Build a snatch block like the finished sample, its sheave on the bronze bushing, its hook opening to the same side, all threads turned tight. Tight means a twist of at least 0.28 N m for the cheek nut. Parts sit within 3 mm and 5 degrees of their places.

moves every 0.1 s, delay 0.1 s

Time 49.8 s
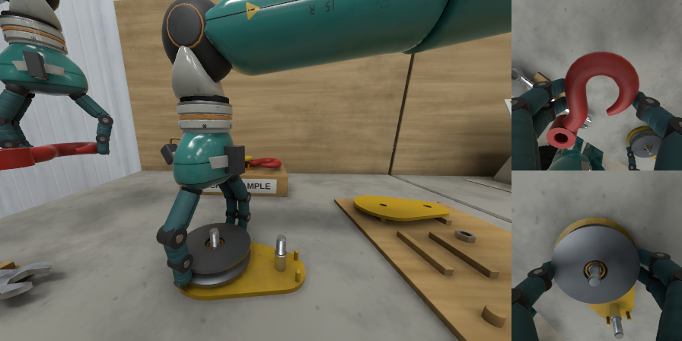C514 R487539300500600500544500590088t500445646i512550647m488550647e560472285 L419510322500600500581500559068t500547645i512461647m488462647e379470263 E504514

hold
hold
R500497500
hold
hold
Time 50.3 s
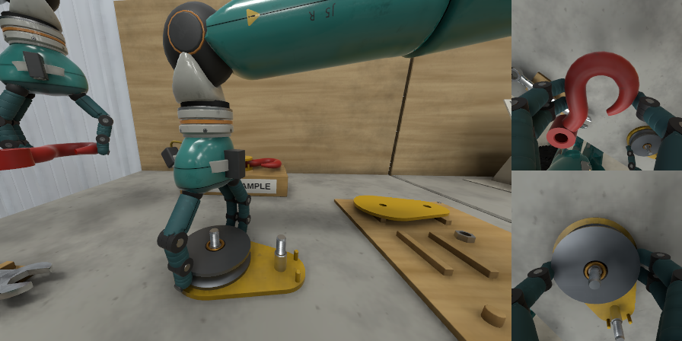C514 R487540300500600500544500590088t500445646i512550647m488550647e560472285 L419511322500600500581500559068t500547645i512461647m488462647e379470263 E504514

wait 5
R500500499t500526499i500478498m500478498
Rt500512500i500490500m500490500
Rt500499500i500501500m500501500
Rt500498500i500502500m500502500
Rt500497500i500503500m500503500
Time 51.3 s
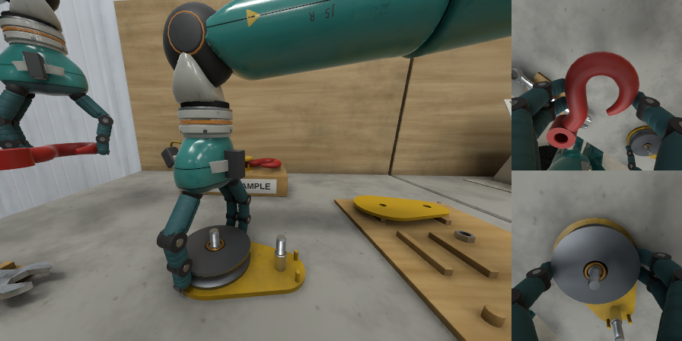C514 R487540300500600500544500590090t500444646i512551647m488551647e560472285 L419510322500600500581500559068t500547645i512461647m488462647e379470263 E504514

Rt500497500i500503500m500503500
Rt500494500i500508500m500508500
Rt500496500i500507500m500506500
Rt500498500i500505500
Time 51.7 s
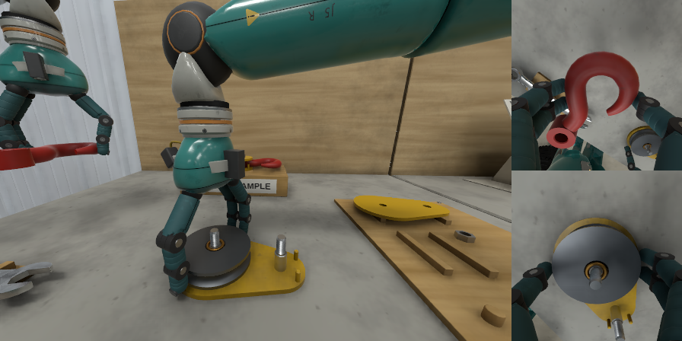C514 R487540300500600500544500590098t500440646i512555647m488556647e560472285 L419511322500600500581500559068t500547645i512461647m488462647e379470263 E504514

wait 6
Rt500501500
R501499500
R501490500 L508499498500504500500
R502477501t500498500i500502500m500502500 L519500497500509500500e505495505
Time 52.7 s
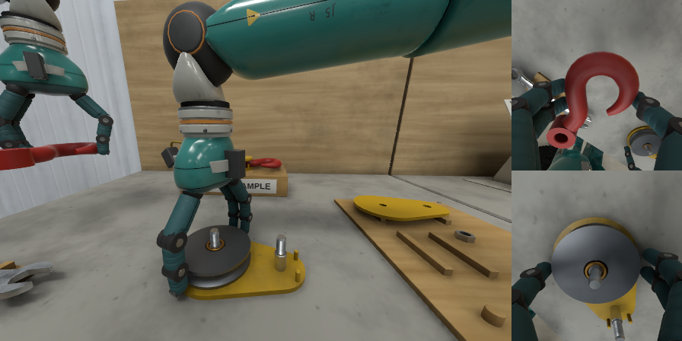C514 R488540300500600500544500590104t500439646i512560647m488560647e560472285 L420510322500600500581500559068t500547645i512461647m488462647e379470263 E504514

R513468505500499501500t500489500i500510500m500511500 L534502494500515500500e510495511
R529465510501499503500t500490500i500511500 L546503492500520500500e516501517
R543474515502499504500t500492500 L554505490500524500500e521507522
R551487519502498503500 L556503491500525500500e525499523
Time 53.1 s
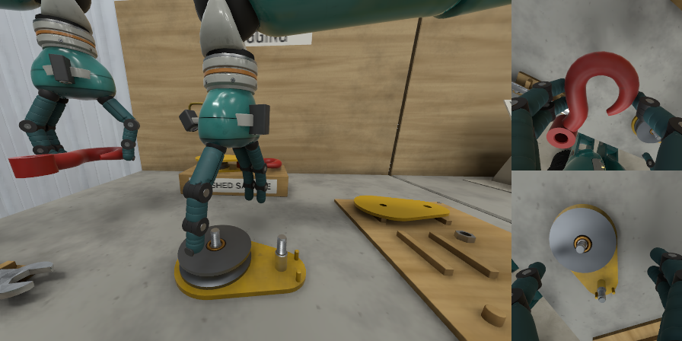C514 R496527303497600502543500590123t500429646i512570647m488570647e567466284 L436513319500600500593500536068t500547645i512461647m488462647e383470267 E504514

R555498520501498503500m500501500 L556506490500525501500e528497523
R555499521501499503500 L555504490500525500500e531500523
R555500521501499503500 L555505490500525500500e534505523
R555501520501498502500 L555506490500525500500e538506523
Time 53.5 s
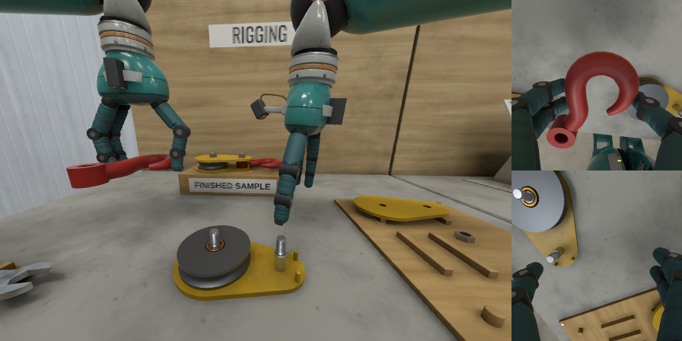C514 R519525312492600504541500591126t500428646i512571647m488571647e589465279 L460516315500600500600500499068t500547645i512461647m488462646e395471278 E504514

R555500520501498502500 L556504490500525500500
R555500521501499503500 L556504489500525499500
R555500521501499503500 L556505490500525499500
R554500520501499503500 L555505490500525500500
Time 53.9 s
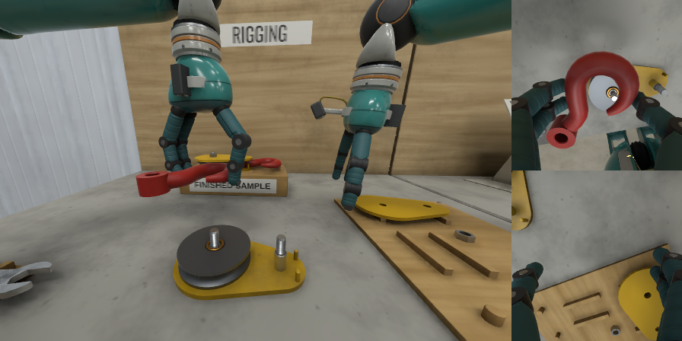C514 R543525321488599505539500592126t500428646i512571647m488571647e605467270 L485519311500600500592500461068t500547645i512461647m488462646e413473287 E504514

R554500520502499503500 L555505490500525500500
R553501519502498503500 L555505490500525500500
R544507516 L555506489500525500500
R529514511501499501500 L555505489500525499500
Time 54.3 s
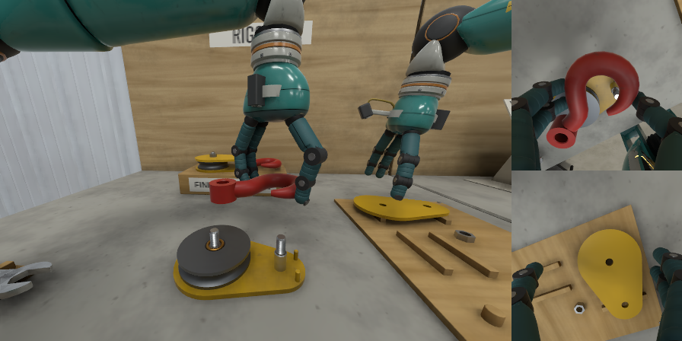C514 R566526330483598506537500593126t500428646i512571647m488571647e614469263 L509522307499600500571500429068t500547645i512461647m488462646e435474292 E504514

R515512506501500501500 L545508492500521499500
R506505502 L532512494500516499500
L517509496501510499500
L505503499
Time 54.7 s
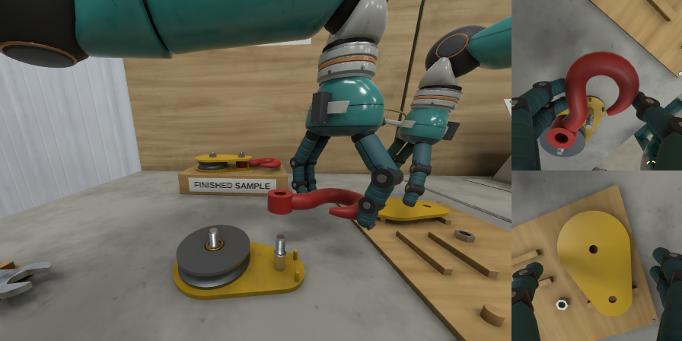C514 R572529333482598507536500593126t500428646i512571647m488571647e616471262 L527527304500600499547499412068t500547645i512461647m488462646e454476291 E504514

hold
L500498500
hold
hold
L498499491501500501500
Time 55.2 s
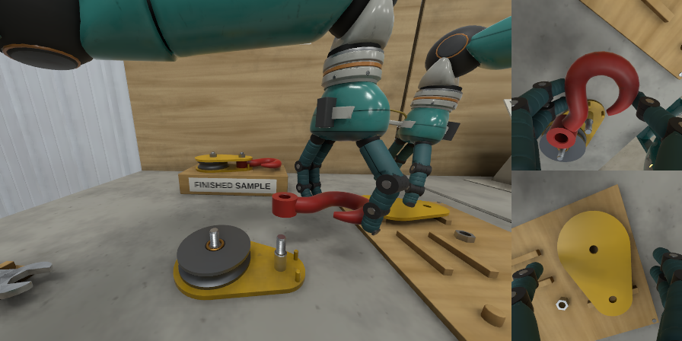C514 R572530333482598507536500593126t500428646i512571647m488571647e616471262 L528527304500600500546500411068t500547645i512461647m488462646e455476291 E504514

L495500483501501501500
L494501480501501501500
L495501481501501501500
L497504485
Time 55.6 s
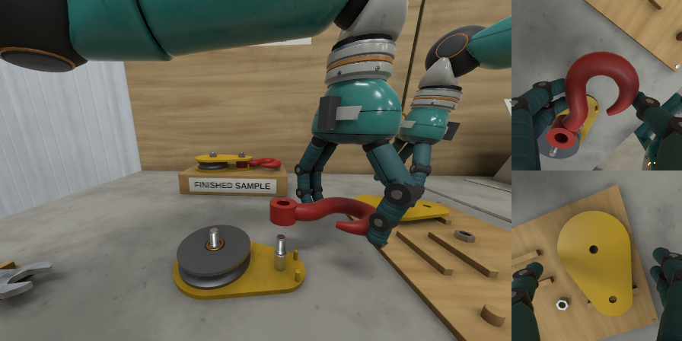C514 R572529333482598507536500593126t500428646i512571647m488571647e616471262 L526528298499600501545501411068t500547645i512461647m488462646e453477291 E504514

L498507491500501501500
L499509496
L500509498
L500509500
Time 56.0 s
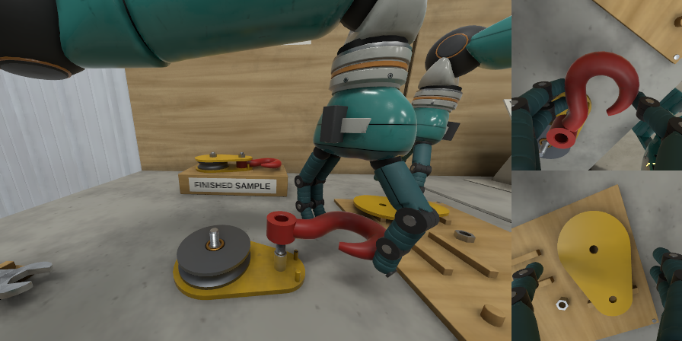C514 R572530333482598507536500593126t500428646i512571647m488571647e616471262 L525531294499600502544502410068t500547645i512461647m488462646e452478291 E504514

L501508500
L500504500
hold
hold
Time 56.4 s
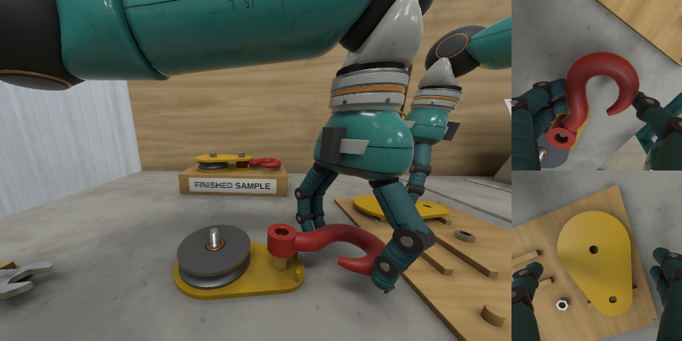C514 R572529333482598507536500593126t500428646i512571647m488571647e616471262 L525535294499600501544502410068t500547645i512461647m488462646e452481291 E504514

hold
L500500499
L500501499500500501500
L500501499
L500501500
